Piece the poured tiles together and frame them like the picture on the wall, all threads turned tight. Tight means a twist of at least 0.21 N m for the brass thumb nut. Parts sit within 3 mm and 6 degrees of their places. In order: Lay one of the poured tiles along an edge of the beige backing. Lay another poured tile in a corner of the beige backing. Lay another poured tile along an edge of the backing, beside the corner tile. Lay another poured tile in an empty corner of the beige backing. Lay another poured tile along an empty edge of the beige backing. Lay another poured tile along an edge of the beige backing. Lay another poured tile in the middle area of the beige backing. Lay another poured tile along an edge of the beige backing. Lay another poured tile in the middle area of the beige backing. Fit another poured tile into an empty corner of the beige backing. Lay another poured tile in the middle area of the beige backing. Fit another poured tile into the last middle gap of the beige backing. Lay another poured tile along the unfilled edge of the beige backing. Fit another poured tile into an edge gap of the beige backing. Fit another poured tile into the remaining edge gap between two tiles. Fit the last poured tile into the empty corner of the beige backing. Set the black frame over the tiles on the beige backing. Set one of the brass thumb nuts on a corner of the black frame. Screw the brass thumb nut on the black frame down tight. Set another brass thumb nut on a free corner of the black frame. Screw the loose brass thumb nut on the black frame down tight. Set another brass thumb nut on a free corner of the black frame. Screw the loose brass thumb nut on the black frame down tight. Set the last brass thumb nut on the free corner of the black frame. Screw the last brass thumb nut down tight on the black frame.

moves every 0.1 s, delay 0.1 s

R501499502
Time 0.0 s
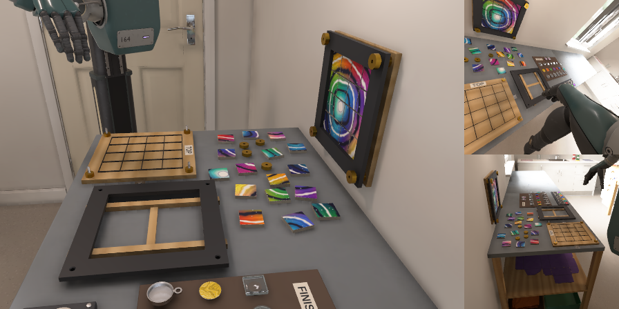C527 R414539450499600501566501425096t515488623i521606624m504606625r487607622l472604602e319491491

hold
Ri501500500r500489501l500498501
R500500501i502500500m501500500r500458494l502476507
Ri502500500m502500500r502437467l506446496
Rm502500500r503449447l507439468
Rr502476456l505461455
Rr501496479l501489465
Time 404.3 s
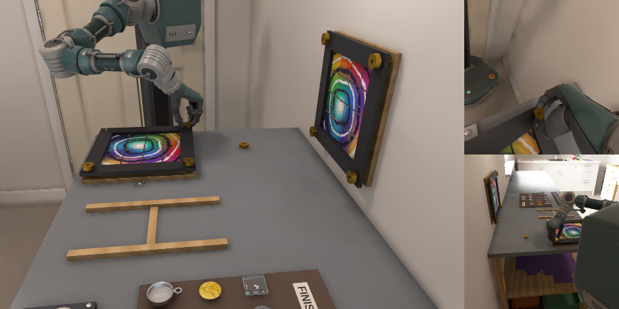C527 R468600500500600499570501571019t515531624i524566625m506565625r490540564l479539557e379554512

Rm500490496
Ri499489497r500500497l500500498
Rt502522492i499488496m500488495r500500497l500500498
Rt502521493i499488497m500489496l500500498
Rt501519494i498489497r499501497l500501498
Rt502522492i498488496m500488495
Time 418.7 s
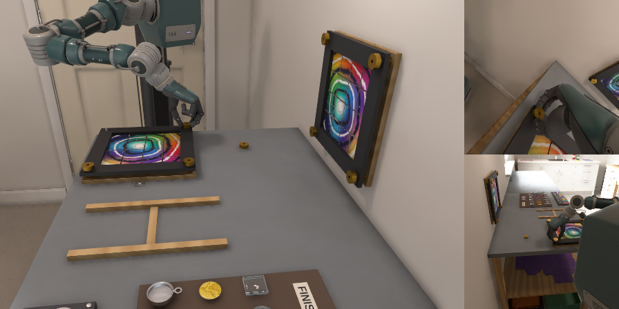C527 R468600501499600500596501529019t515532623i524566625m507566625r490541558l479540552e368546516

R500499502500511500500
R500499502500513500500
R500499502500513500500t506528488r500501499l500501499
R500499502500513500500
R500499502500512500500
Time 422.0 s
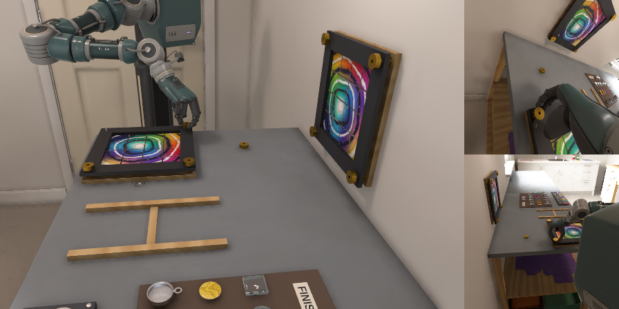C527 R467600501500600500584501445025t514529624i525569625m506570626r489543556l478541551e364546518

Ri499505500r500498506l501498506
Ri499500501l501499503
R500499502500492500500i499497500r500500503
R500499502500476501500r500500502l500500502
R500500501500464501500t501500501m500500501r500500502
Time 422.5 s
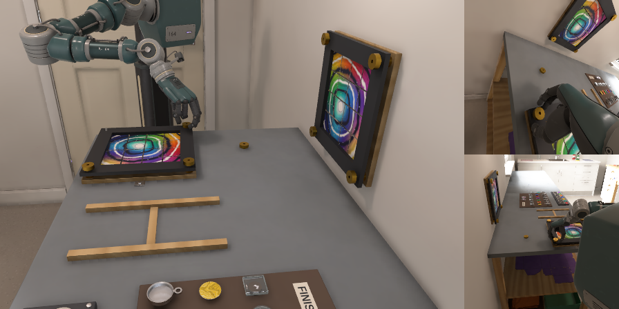C527 R467600502500600501586501448037t514521624i524574626m506573625r490540562l478539556e364546518

R501499501500459500500r500500502
R500499501500458499500r500500502l501500502
R500499501500458499500
R501499501500466499500
R501498500
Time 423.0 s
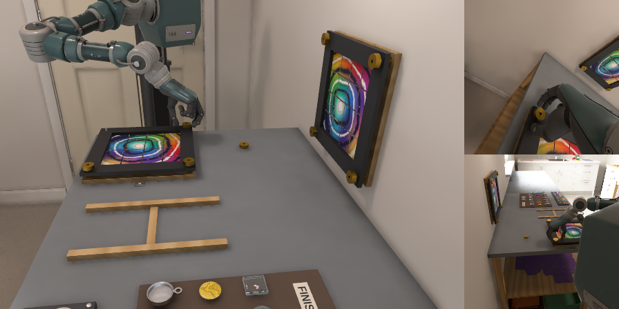C527 R467600502499600501599501512037t515521625i523573625m506573626r490540565l479539559e366545517

R500498500499494500500
R499498500
hold
hold
hold
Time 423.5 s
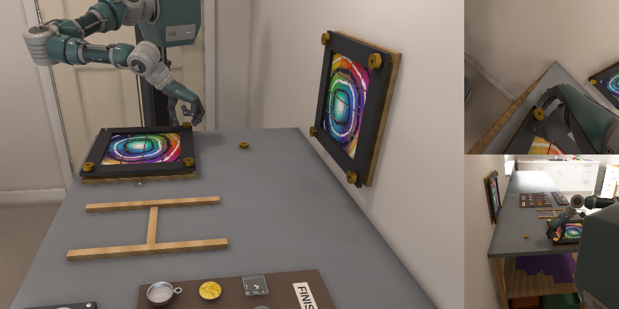C527 R467599501500600500596500529037t515521625i523573625m506573626r490540566l479539559e368546516

R501501501t500502500i500501501m500499500
R501502501t500507499i500498500m500496499e500497499
Rt500503500i500499500m500497500
Rt500505500i500494500m500495500
Rt500503500m500495500
Rt500504500i500495500m500495500
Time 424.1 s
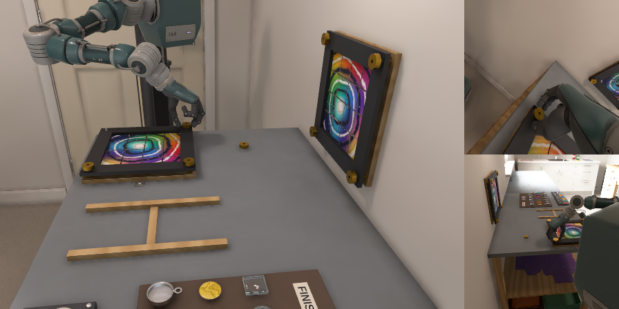C527 R468600501500600500596500529029t515526624i524571625m506569625r490540566l479539559e368546515

Rt500504500i500494500m500499500
Rt500504500i500499500
Rt500508498i499495499m500494498
Rt501519493i499490496m499488495r500500497l500500498
R500500501t502521492i498488496m499487495
Rt502522492i498487496m500487495r500500497l501500497
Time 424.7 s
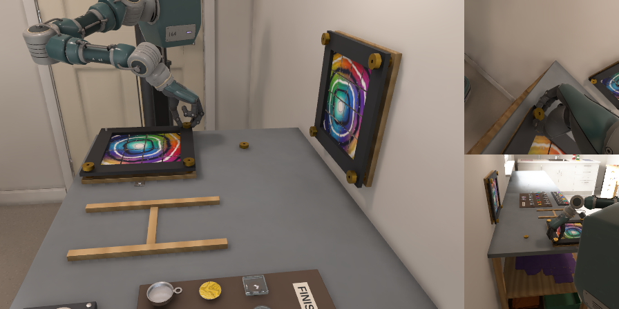C527 R468600501500600500596500529021t516530624i524566626m506566625r490540565l479539559e368546515

Rr500500497
Rt501521493m500488496l501501498
Rr500500497l500500498
hold
Rr500501497l500500498
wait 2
R499499501500505500500r500501498l500501498
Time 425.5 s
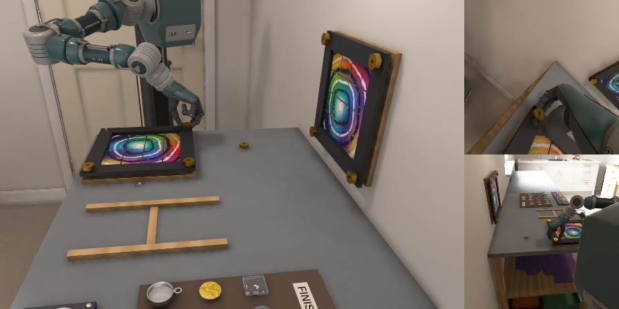C527 R468600501500600500596500529020t516531624i523566625m506565625r490541558l479540553e368546515

R499499501500510500500t501524491i498486496m500487495
R499499502500513500500t502527489i498485495m500485494
R500499502500513500500t503530487i498483494m499483492r500501499l500501499
R500499501500513500500
R500499501500513500500r499501499
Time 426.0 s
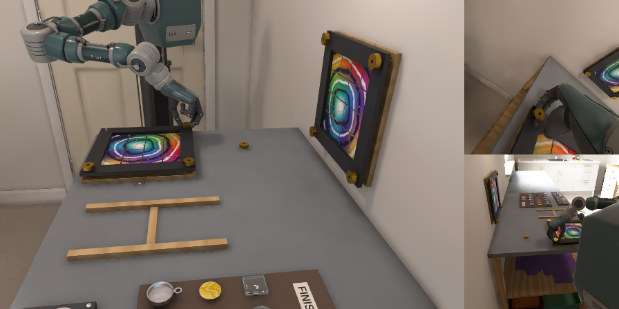C527 R468600501500600500599500514019t513531624i524565625m507565626r490542556l478541551e366544516

R500499501500513500500t506529488i497484495
R500499501500512500500
R500499501500512500500
R500499501499513500500t510529488
R499499501499514500500
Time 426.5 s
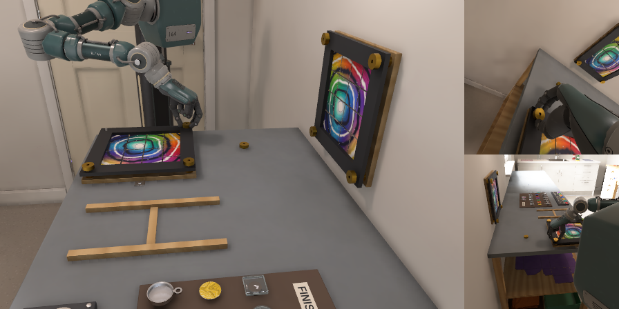C527 R468600501500600501600500493018t510532623i525564625m505565625r489543556l478542551e364543517

R499499501500513500500
R499499500500510500500t513529488m500482492
R499499500500507500500
R499499500500506501500t515530487
R499499500500505501500
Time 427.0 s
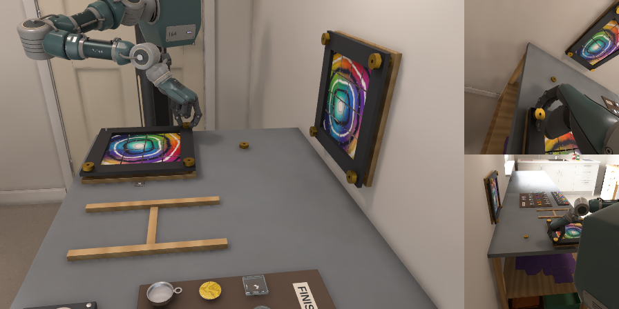C527 R468600502500600501597500475018t509532623i525563625m507566626r489543556l478542551e363543518

R500499501499505500500
R499499501499505500500t516530487
R499499501500505500500
R500499501500500500500
Rt516530486i496484494m498481491
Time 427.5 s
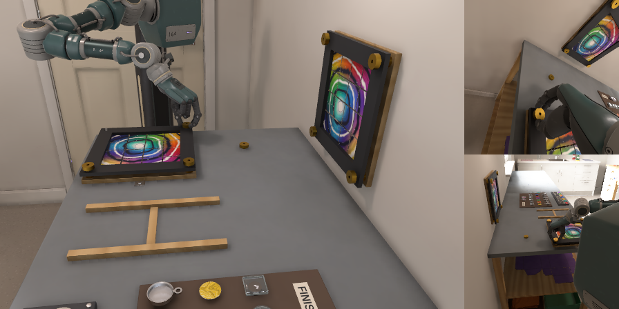C527 R468600502500600500595500469018t510532623i525563625m507566626r489543556l478542551e363543518

hold
hold
Rt516530486m500482492
R501499502t513529488m501484493
Rt507514496i497492498m501492498
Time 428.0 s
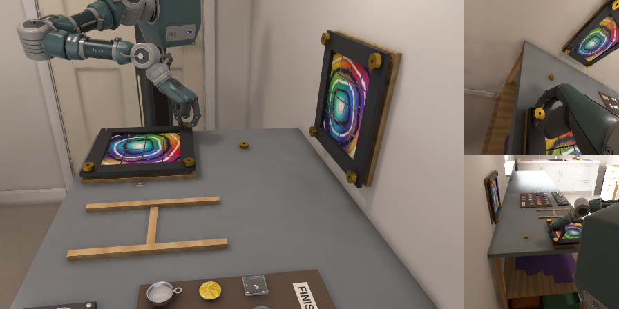C527 R467600501500600500596500471017t513532623i525564625m504564625r489543556l478542551e363543518

Rt499500500i499500500m500501500
Rt499499500i500501500
Rt500499500i500502500m500501500
Rt501499500i500502500m500502500
Rt501498500i500503500m500503500
Rt503492500i499505500m501507500r500498503l500499501
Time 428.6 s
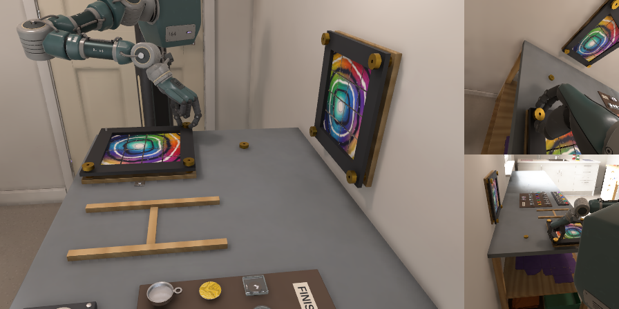C527 R468600501500600500595500470024t512529624i525567626m504568625r489543556l478542551e363543518

Rt503492500i499504500r500498506l501498505
Rt502495500m502502500r500499505l501499504
Rt501499500m501499500r500500503l501499503
Ri499500500m501498500r500500502l501498503
Rl501498503
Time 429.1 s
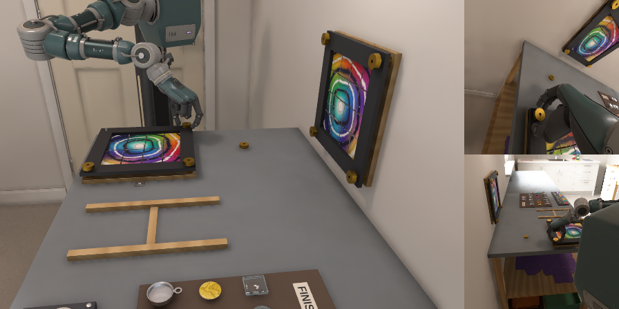C527 R468600502500600500595500470035t514522624i524572626m506572625r490541561l479540555e363543518

Rr500500502
Rr500500502
Rr500500502l500501501
Rr500500502
Ri500501500m500501500l500501501
R501492501500499500500t500494501i500506500m500506500
R502481501500497500500l500500501
R513476496499494500500t500495500i500504500
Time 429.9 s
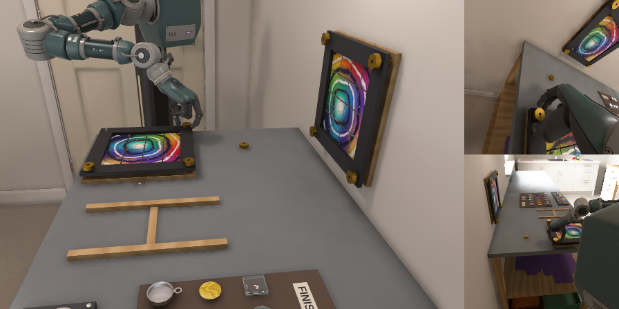C527 R468600501500600501595500470037t515521624i524573626m506573625r490541565l479539559e363543518

R529479489499491500500
R543487482500489500500
R550494479500488500500
R552498479500488500500
R551499480500489500500
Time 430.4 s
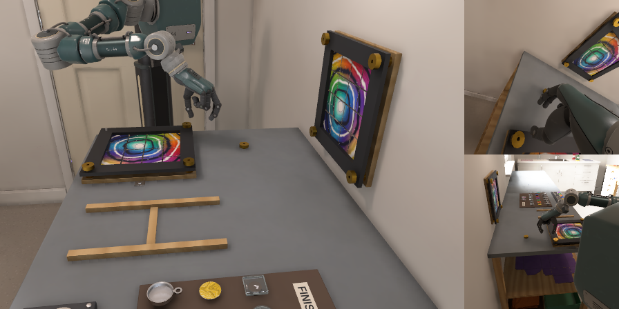C527 R483591495500600500599500485046t514516624i524577626m506577625r490541566l478539560e378550511

R550499480499489500500
R548499480499489500500
R540503484499488500500
R528510489499489500500
R515511494499492500500
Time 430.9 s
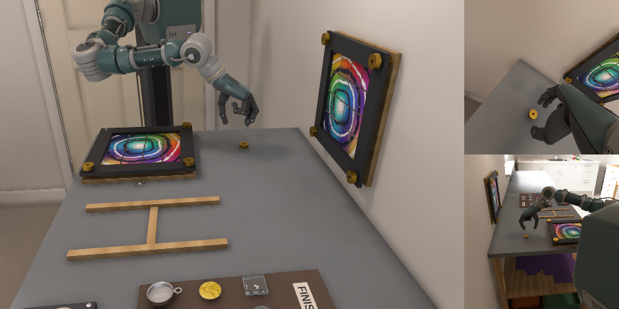C527 R507592485500600501600500506046t514516624i524577626m506577625r490541566l478539560e407555506

R506506498
R501501501499499499500
hold
R500499502500500500500
R500499501
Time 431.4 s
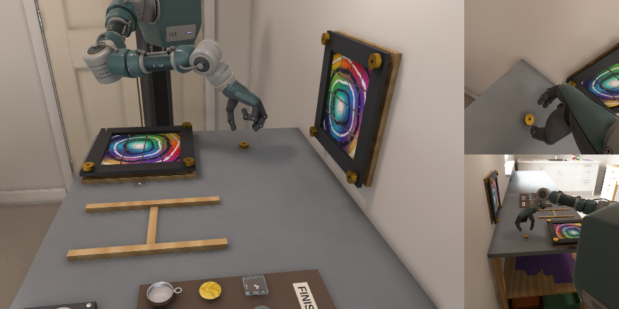C527 R511595484500600500599500513046t514516624i524577626m506577625r490541566l478539560e412556507

hold
hold
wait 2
R499499501
hold
hold
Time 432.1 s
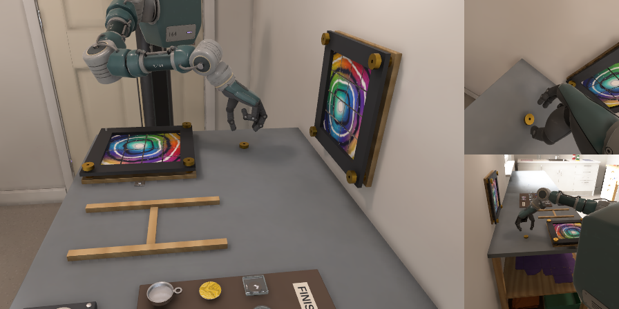C527 R511595483500600500599500513046t514516624i524577626m506577625r490541566l478539560e412556507

hold
R501513502e501503501
R501525502e501507503
R501531502
R501525501
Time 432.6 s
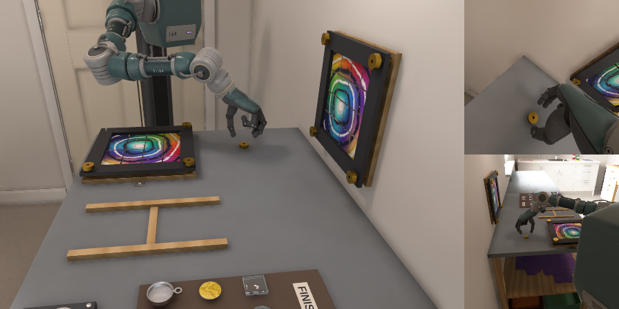C527 R511601483500600500599500513046t514516624i524577626m506577625r490541566l478539560e412557507

R500518502
R500511502
hold
hold
R500499501
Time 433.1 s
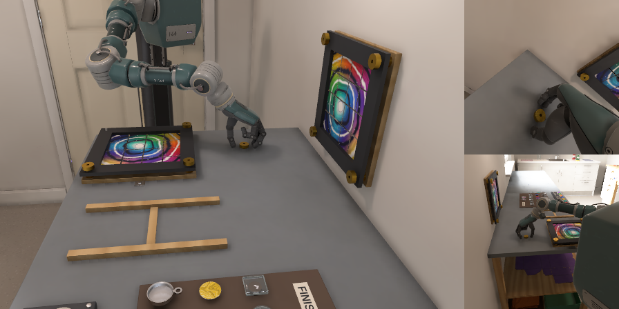C527 R511608484500600500599500513046t514516624i524577626m506577625r490541566l478539560e412560509

Rt501507500i500494500m500494500
Rt501512500i500488500m500488500
Rt500513500i500487500m500488500
Rt500511500i500487500m500487500
Rt500509500i500494500m500494500
Rt500502499i500498499m500498499
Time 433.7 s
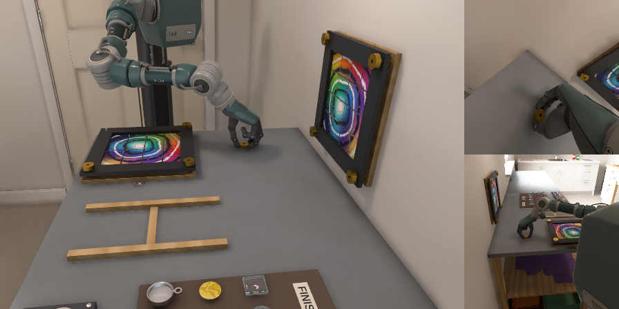C527 R511608484500600500599500513022t515527625i524563626m506565627r490541566l478539560e412560509

Rt501509497i499497498m500496497r500500499l501501499
Rt501515495i499493497m500493496r500500497l501500497
Rt501518494m500492496
Ri499492498m499490497r500500497l501500497
Rt501517495r500500497l501501497
